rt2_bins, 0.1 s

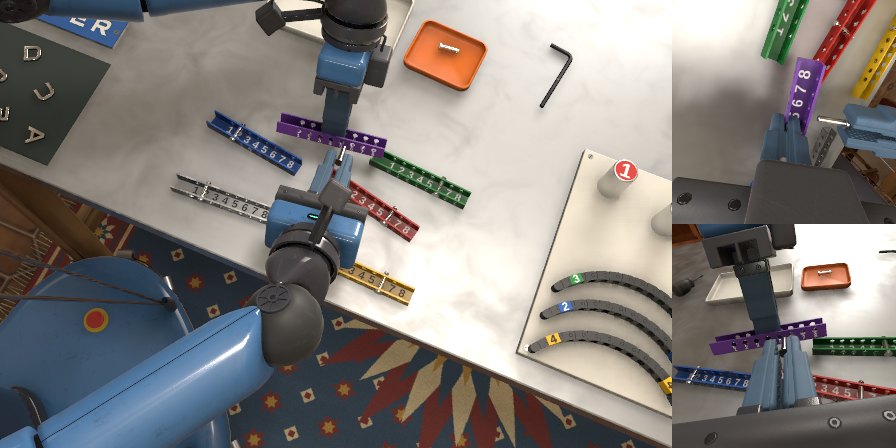R 506 -14 82, 60 69 -41, 75 -66 -1, 8. L 532 43 62, -27 -30 -91, -60 -69 41, 2. Camera 346 -296 792, 17 29 -94, 90 -44 3

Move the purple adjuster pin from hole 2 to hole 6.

0 130 128 128 128 128 128 255 128 128 128 128 128 128 255
